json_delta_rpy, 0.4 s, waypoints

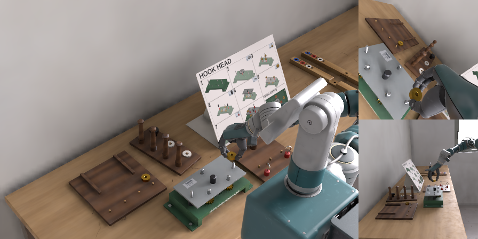R 440 -227 145, 1 0 -100, 94 34 1, 22, tips 16 27 124, 23 64 125, 6 64 125, -11 43 56, -22 42 51. Base. Camera -320 701 1300, 56 -51 -65, -66 -75 2

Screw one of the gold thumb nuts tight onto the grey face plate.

{"arm": {"position": {"x": -4.4, "y": -7.7, "z": -15.1}, "rotation": {"roll": -0.2, "pitch": 0.3, "yaw": 0.1}, "grip": 0.07, "thumb": {"thumb_x": 0.2, "thumb_y": 13.7, "thumb_z": -3.1}, "index": {"index_x": -0.7, "index_y": -4.2, "index_z": -1.2}, "middle": {"middle_x": 0.2, "middle_y": -8.0, "middle_z": -2.9}, "ring": {"ring_x": -0.2, "ring_y": 0.3, "ring_z": -0.3}, "little": {"little_x": 0.5, "little_y": -0.1, "little_z": 0.3}}, "base": {"forward": 0.0, "left": -0.2, "turn_left": 0.0}}
